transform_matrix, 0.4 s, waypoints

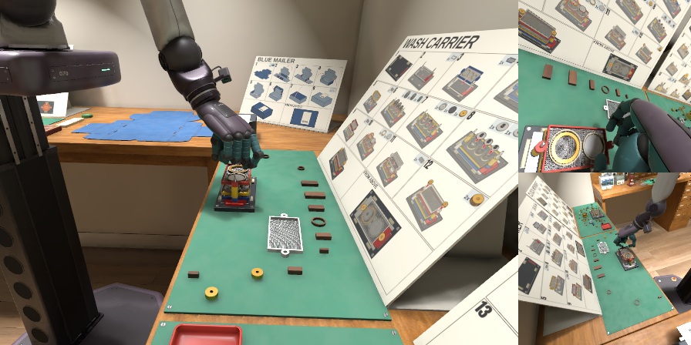R 517 -21 957, 0 0 -100, 96 -29 0, 20, tips 17 22 107, 17 72 108, 6 43 74, -10 41 63, -21 39 58. Base. Camera 690 -547 1186, -21 89 -39, 97 24 3
matrix: 0.290 0.957 -0.003 0.517 0.957 -0.290 0.003 -0.021 0.002 -0.004 -1.000 0.957; gripper: 0.020; thumb: 0.017 0.022 0.107; index: 0.017 0.072 0.108; middle: 0.006 0.043 0.074; ring: -0.010 0.041 0.063; little: -0.021 0.039 0.058
base: 0.000 0.000 0.000

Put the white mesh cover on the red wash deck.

matrix: 0.289 0.957 -0.003 0.517 0.957 -0.289 0.003 -0.021 0.002 -0.003 -1.000 0.958; gripper: 0.031; thumb: 0.018 0.012 0.120; index: 0.018 0.086 0.123; middle: 0.005 0.046 0.095; ring: -0.010 0.040 0.066; little: -0.021 0.039 0.059
